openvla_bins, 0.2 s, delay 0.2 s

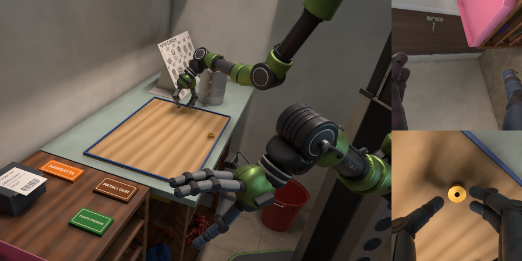R -55 -122 1451, -12 86 49, 92 -10 39, 35, tips 0 -27 146, 12 25 147, -12 25 147. L -7 141 503, -90 38 -20, 20 78 59, 126, tips 0 75 145, 12 -74 147, -12 -74 147. Base. Camera 663, 12 -86 -49

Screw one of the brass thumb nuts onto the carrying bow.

128 132 130 128 128 128 70 128 128 128 128 128 128 128 128 128 128 128 128 128 128 128 255 128 128 128 128 128 128 128 128 128 128 128 128
